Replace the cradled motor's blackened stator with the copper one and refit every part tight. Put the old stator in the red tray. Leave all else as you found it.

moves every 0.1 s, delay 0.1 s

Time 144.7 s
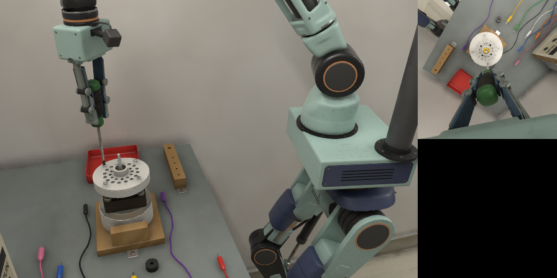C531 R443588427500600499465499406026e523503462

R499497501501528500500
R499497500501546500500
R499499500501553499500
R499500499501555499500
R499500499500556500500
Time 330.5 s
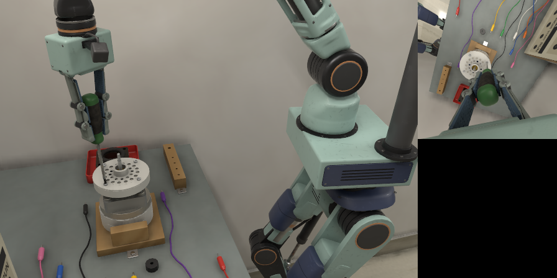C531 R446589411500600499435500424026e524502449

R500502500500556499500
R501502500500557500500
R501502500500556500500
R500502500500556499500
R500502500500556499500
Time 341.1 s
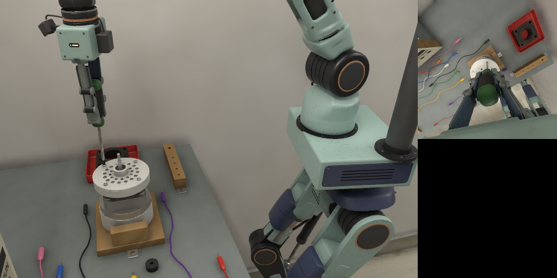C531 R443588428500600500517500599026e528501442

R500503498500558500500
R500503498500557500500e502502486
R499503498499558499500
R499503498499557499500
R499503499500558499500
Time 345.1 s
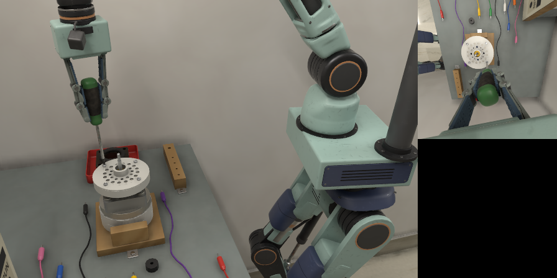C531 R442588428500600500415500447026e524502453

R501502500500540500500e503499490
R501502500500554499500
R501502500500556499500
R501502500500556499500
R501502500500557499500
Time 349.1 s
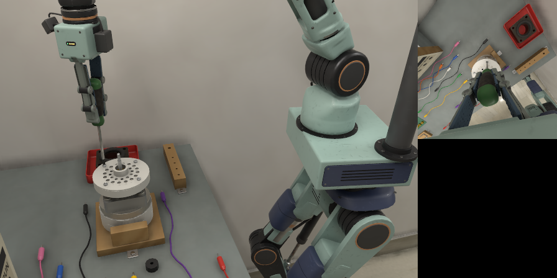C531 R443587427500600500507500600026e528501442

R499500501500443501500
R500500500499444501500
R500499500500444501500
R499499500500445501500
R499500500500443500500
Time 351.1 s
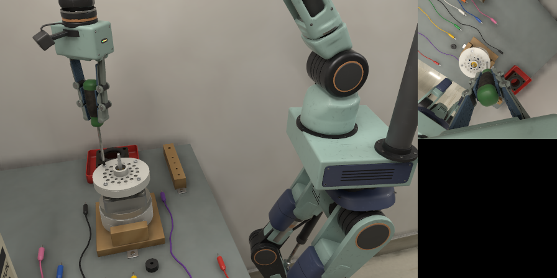C531 R442588428500600500411500545026e526501448

R501502499500558499500
R501502498500557499500
R501502498500558499500
R501503498500558499500
R500503498500558499500
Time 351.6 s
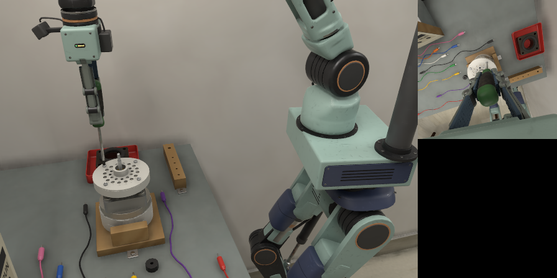C531 R443588428500600500494500600026e528501443

R500503498500558499500e502502486
R500503498500558500500
R500503498500558500500
R499503498499558499500
R499503499499558499500
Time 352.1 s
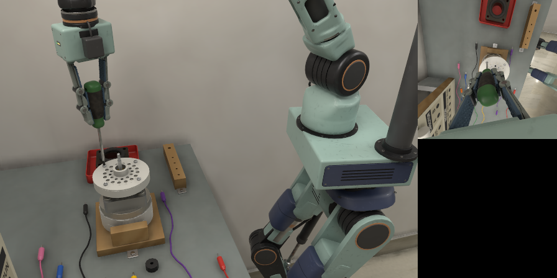C531 R443588427500600500583500555026e529502437

R499503498500557499500
R499503498500557500500
R499503499500553500500
R499503499500535500500
R499503499500514500500
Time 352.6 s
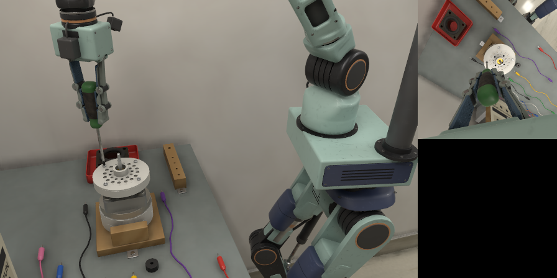C531 R442588427500600500591500457026e529504431

hold
hold
R500500500499497500500
R500497500499490500500
R500496499500472501500
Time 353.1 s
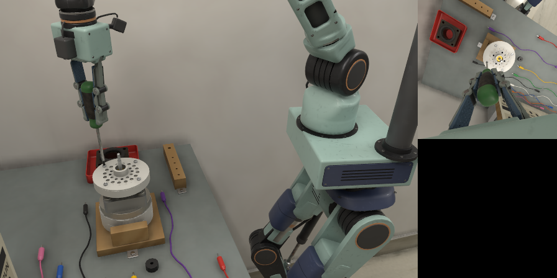C531 R442588427500600500586500449026e529504430

R501497499500455501500
R501499501500446501500
R501500501499444500500
R501500501500444500500e499498508
R501499501500445501500
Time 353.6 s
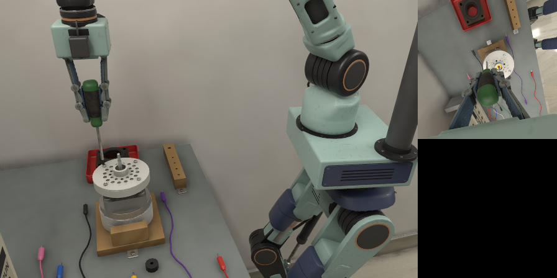C531 R443588427500600500597500526026e529502436

R501499501500445501500
R500499502500444501500
R500500501500444500500
R500500501500444500500
R499500501500443501500
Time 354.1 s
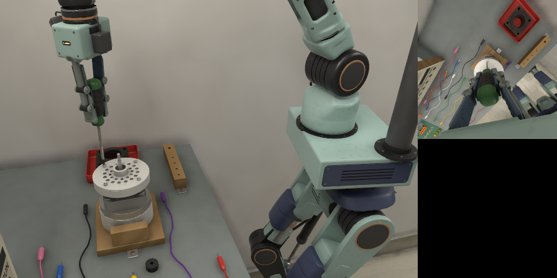C531 R443587427500600500527500596026e528501441

R499499501500444501500
R500499501500445501500
R500500500500445500500
R499500500500445500500
R499500500500444501500
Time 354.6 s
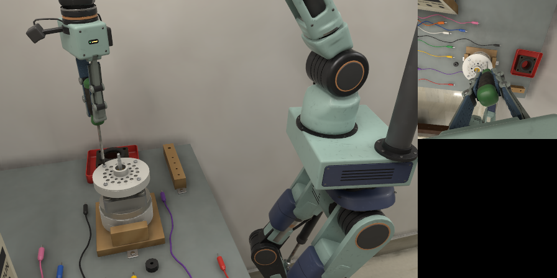C531 R443587428500600500430500571026e527501446

R499500500499444501500
R499500500500444501500
R499500500500444500500
R499500499500444500500
R499499500500445501500e498501505
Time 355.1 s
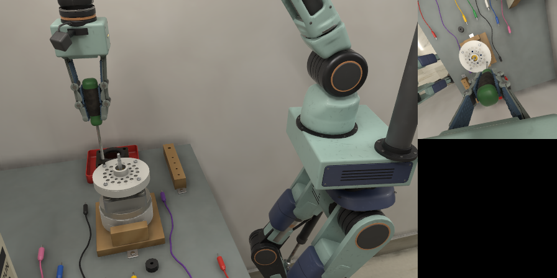C531 R442588428500600500403500474026e525501451

R500500499500446501500
R500503499500458501500
R500506500500477500500
R500504500499511500500
R500502501500540500500
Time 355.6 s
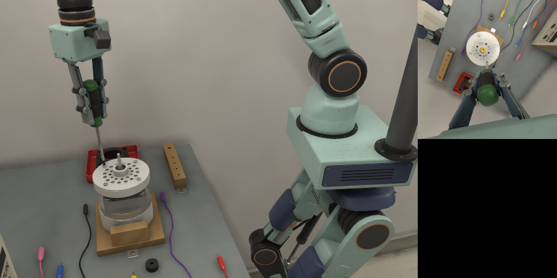C531 R442589427500600500451500413026e524502454

R501502500500554499500
R501502500500556499500
R501502500500557499500
R501502500500557499500
R501502500500557499500
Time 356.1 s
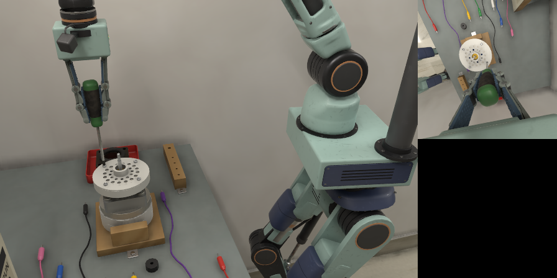C531 R442589428500600500401500483026e526501450

R501502499500557499500
R501502499500558499500
R501502499500557499500
R501502499500557499500
R501502499500557499500
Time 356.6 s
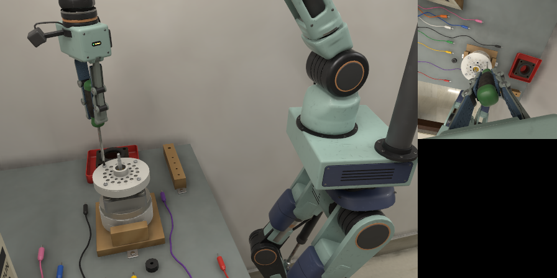C531 R442589428500600500436500577026e527501446

R501502498500557499500
R500502498500557499500e503502486
R500502498500557499500
R500503498500557499500
R500503498500557500500
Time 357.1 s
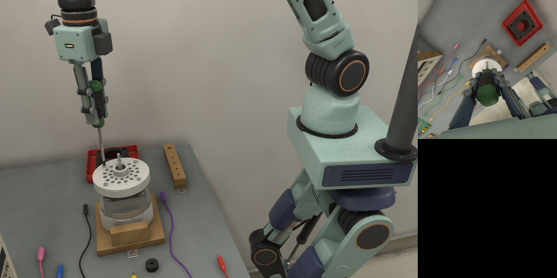C531 R443589428500600500525500597026e528502440

R500503498500558500500
R499503498500557499500
R499503499500557499500
R499503499500558499500
R499503499500554500500
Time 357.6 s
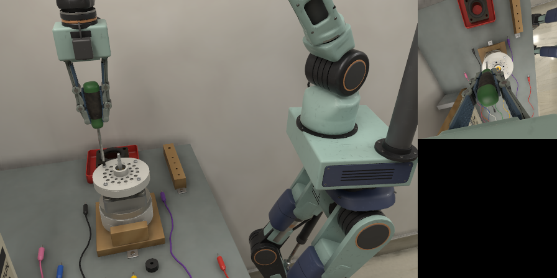C531 R443588427500600500599500517026e529503434

R499503499500535500500
hold
hold
hold
R500500499500497500500
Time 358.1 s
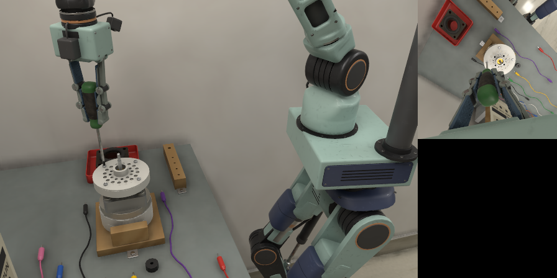C531 R442588427500600500594500467026e529504431

R500497499500490500500
R501497500500472501500
R501497500499454501500
R501499501499446500500
R500500501500444500500
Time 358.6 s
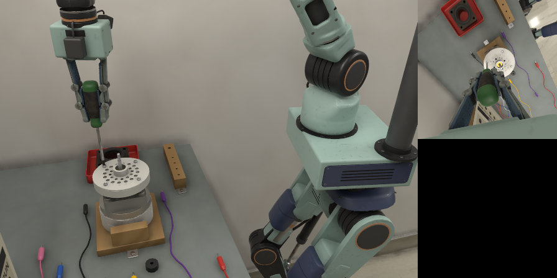C531 R443588427500600500600500506026e529503434

R501499501500444501500
R501499501500444501500
R500500501500444501500
R500500501500444500500e498499507
R500499501500445500500
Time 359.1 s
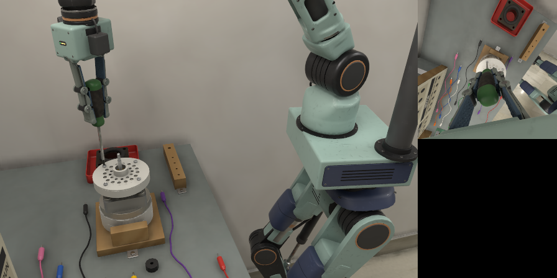C531 R443588427500600500545500589026e529501440

R500499501500444501500
R499500501500443501500
R499500501500444500500
R499500501500444500500
R499500500500444501500
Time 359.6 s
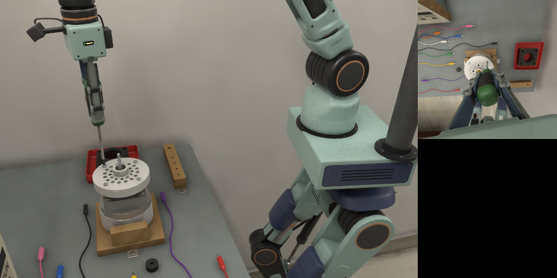C531 R442588428500600500445500584026e527501445

R499499500499444501500
R499499500500444501500
R499500500500445501500
R500500499500445500500
R500500500500443500500
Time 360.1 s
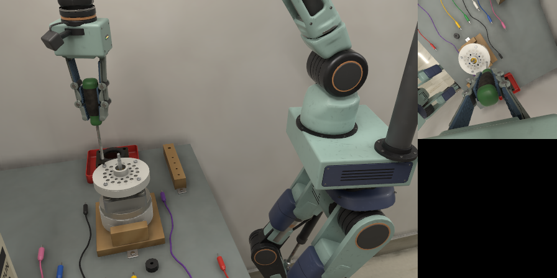C531 R442588428500600500400500495026e526501450

R499500500500444501500
R499500499500445501500
R500500499500447501500
R500503499500459500500e499501503
R500505500499476500500
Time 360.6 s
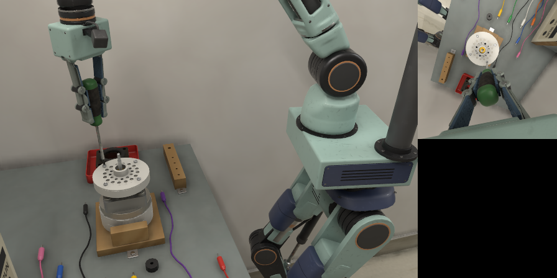C531 R442588427500600500453500412026e524502455

R500504499500509500500
R500502501500538500500
R500502501500551499500
R500502501500554499500
R501502500500556499500
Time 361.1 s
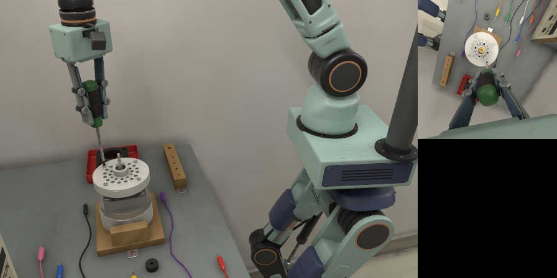C531 R442589428500600499433500426026e524502453

R501502500501556499500
R501502500500555499500
R501502500500554499500
R501502500500555499500
R501502499500556499500
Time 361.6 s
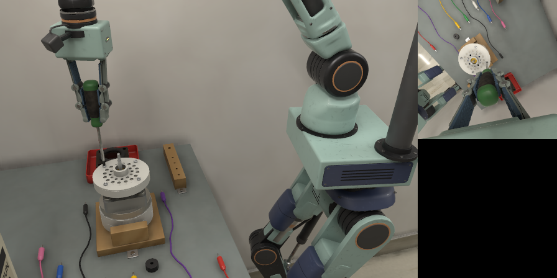C531 R442589428500600500401500517026e526501449

R501502499500556499500
R501502499500555499500
R501502499500555499500
R501502498500555500500
R501502498500555500500e504501487
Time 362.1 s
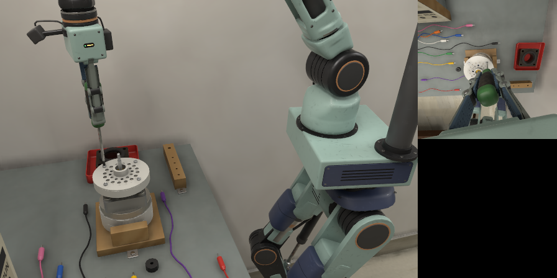C531 R443589428500600500462500592026e527501444

R500502498500555499500
R500502498500555499500
R500502498500556499500
R500502498500556500500
R499502499500554499500
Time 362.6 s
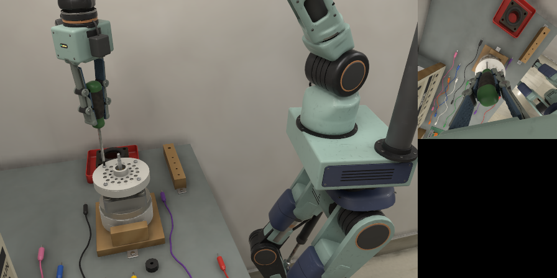C531 R443589427500600500558500582026e528502438

R499503499499555499500
R499503499500553500500
R500503498500534500500
hold
hold
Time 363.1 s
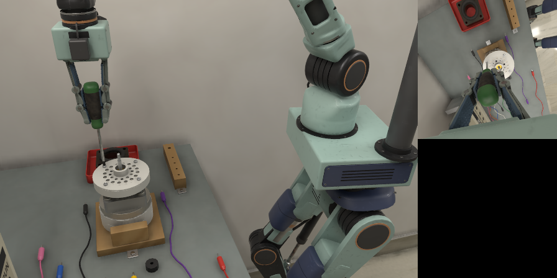C531 R443589427500600500599500511026e529503434

hold
R500497500499493500500
R500492500499485500500
R500492500500488500500
hold
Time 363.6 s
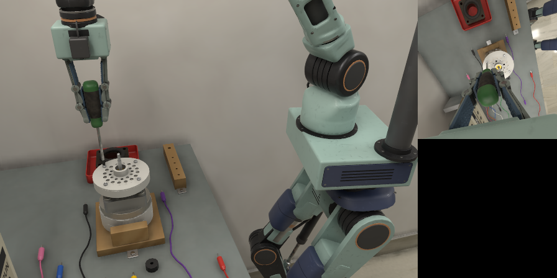C531 R442587427500600500598500521026e529503435

hold
hold
R502486505500497500500
R505477512500492501500
R512489527500483501500
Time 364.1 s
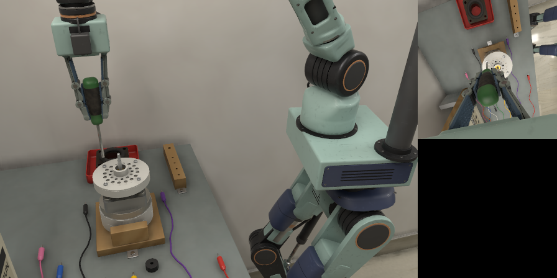C531 R443585427500600500597499526026e529502435

R519511540501474500500
R521522545501470500500
R521523546502469501500
R521523546502469501500
R521523546502468500500
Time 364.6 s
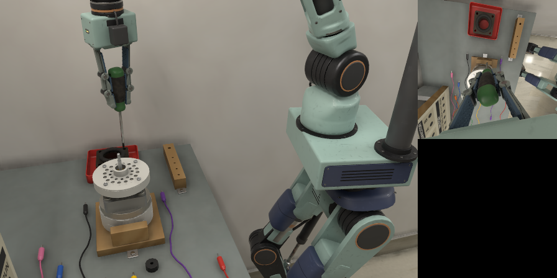C531 R452589448499600501575500566026e538495446

R520523546502469500500
R520522546502469500500
R520522546502469501500
R520522546502469501500
R520523546502469501500
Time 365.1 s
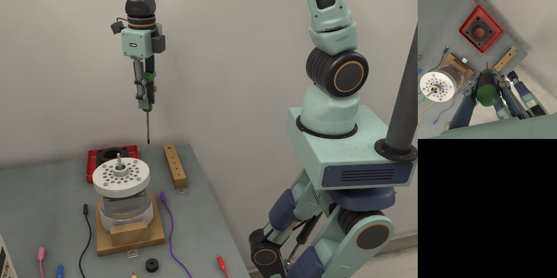C531 R463601473497600502525498597026e543492455

R520522545502469500500
R518519539502474500500
R513514529501480500500
R508508515501488500500
hold
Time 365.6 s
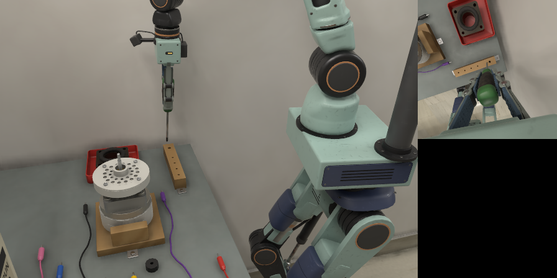C531 R473612494495600502476497597026e542492463

R500499500
hold
R500500501
hold
R500505500
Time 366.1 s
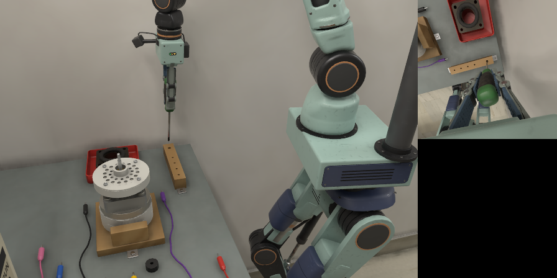C531 R473613496495600503472496596026e542492463

R500514500
R501520501
R501521501
R501516500501500502500
R503512498502500504500
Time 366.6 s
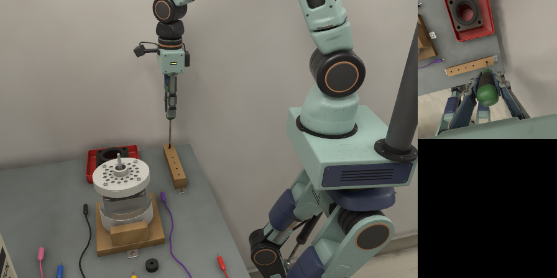C531 R474620496495600502472496596026e538494464

R504508497503500505500
R505507497503500505500
R505507497503500504500
R505507498502500504500
R503505499501500503500
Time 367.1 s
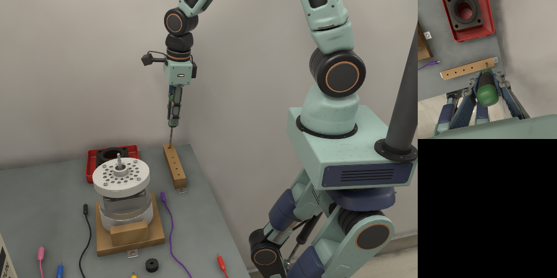C531 R476626495486599507472489596026e540493463

R502503500501500501500
hold
hold
R502504501500500501529
hold
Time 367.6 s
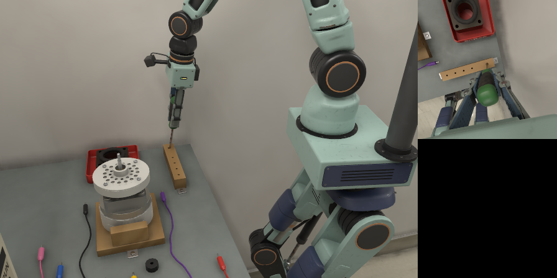C531 R476626494484598509473487595026e541493463

hold
hold
R500499499
hold
hold
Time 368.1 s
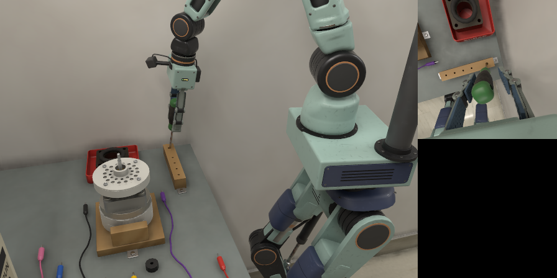C531 R477627494483598508473487595056e541493463

hold
R502486499
R504470498
R506457497
R506453496501500499500
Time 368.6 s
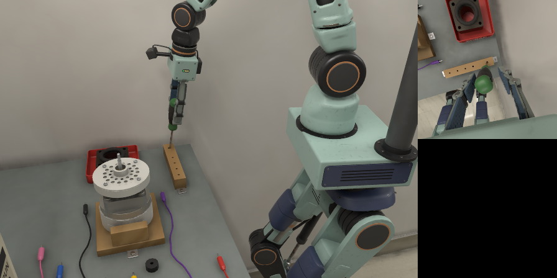C531 R478619494483598509473487595056e547490462

R504458494503498494500
R501468493507496489500
R494487492511493483500
R490503491514491479500e452513480
R487512491516490477500e442520474
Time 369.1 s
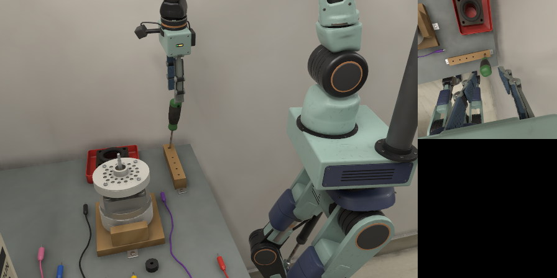C531 R479602491496598517465482592056e554488460

R488512491516490477500
R489512491516489477500
R489513491516489477500
R489519491516490478500
R490525492514491480500
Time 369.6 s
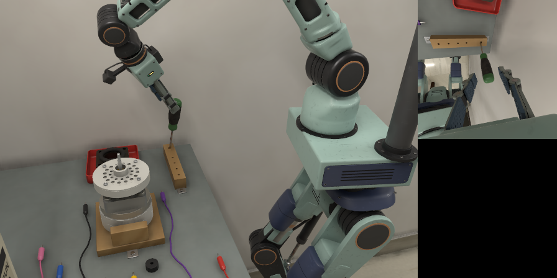C531 R472608486530583548439478576056e525503445

R493529495509494487500
R497528498504497494500
R500517500
hold
hold
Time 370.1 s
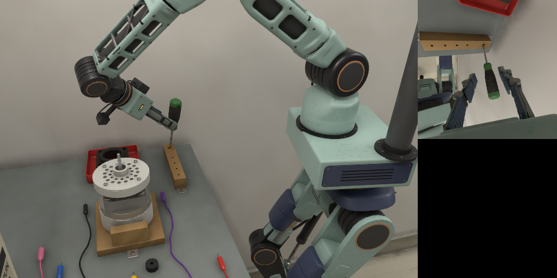C531 R469621484541567562428481567056e509519436

hold
R505509510500500500494
R509517519
R511519521
R509515515499500500500
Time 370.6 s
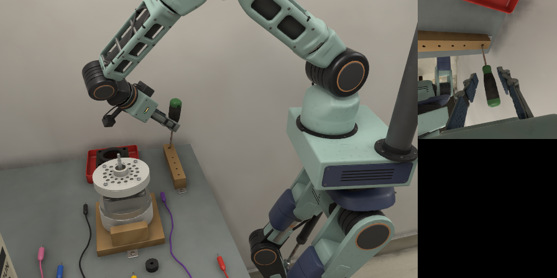C531 R471626489541567562428481567050e508520438

R506509508
hold
hold
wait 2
R500500500500500500460
R500500500500500500460
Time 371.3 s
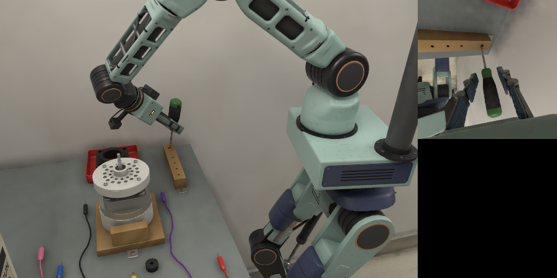C531 R473629492541567562428482567050e507520439

R500500500500500500460
R500500500500500500460
hold
hold
hold
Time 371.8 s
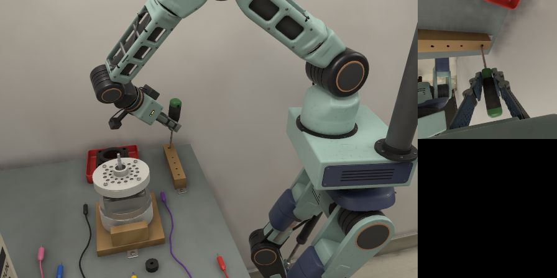C531 R473629492541567562428482567025e507520439

hold
R501484499
R504469496501501501500
R508468484504506508500
R511479471508512516500
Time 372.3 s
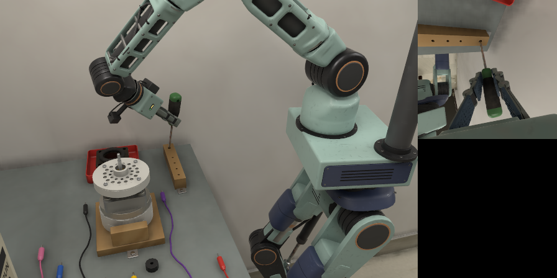C531 R474622491540567562429481568024e511516439

R512496459511518522500
R513509452512522527500
R513516450512523530500
R514517448512524532500
R514517449510525532500
